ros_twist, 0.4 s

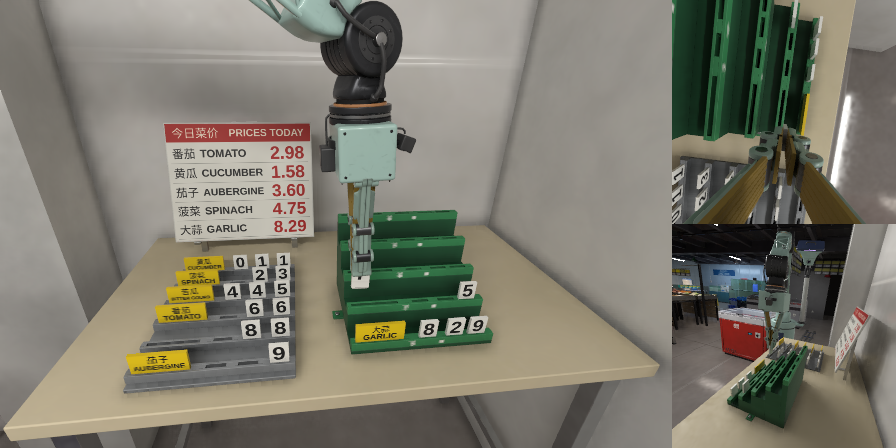R 889 272 156, 5 -1 -100, 0 -100 1, 5. Base. Camera 783 -219 456, 11 90 -41, 99 -12 1

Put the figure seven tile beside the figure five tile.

twist: {linear: {x: 0.234, y: 0.013, z: 0.000}, angular: {x: 0.00, y: 0.00, z: 0.00}}
gripper: {position: 0.000}
cmd_vel: {linear: {x: 0.000, y: 0.000}, angular: {z: 0.000}}
